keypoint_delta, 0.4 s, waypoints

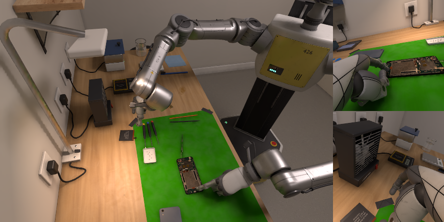R -116 667 576, -29 95 -13, -31 4 95, 35, tips 13 15 126, 16 86 127, 7 47 80, -11 43 71. L 201 747 323, -31 92 24, 81 13 57, 0, tips 27 -86 102, 31 -119 131, 6 -43 71, -11 -41 63. Camera 746, 2 73 68, 100 -3 0

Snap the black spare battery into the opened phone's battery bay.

R470542456485499506507501520t500500500i500500500m500500500r500500499 L498507498507500504507501504t500500500i495507502m500500499r500500500
